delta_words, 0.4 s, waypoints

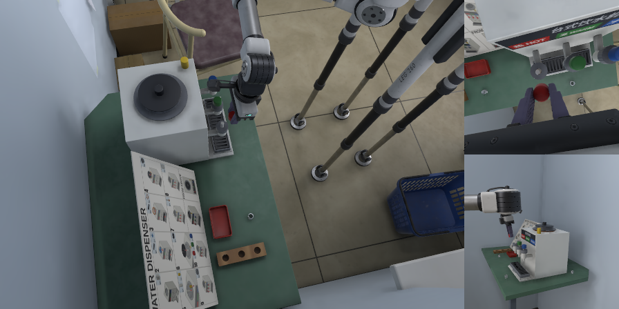R 47 895 456, -21 98 -4, -20 -1 98, 25. Base. Camera 1121, 5 94 35, 100 -5 0

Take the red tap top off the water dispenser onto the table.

R right 36 down 143 away 34 tipaway 0 close 11 B500500500
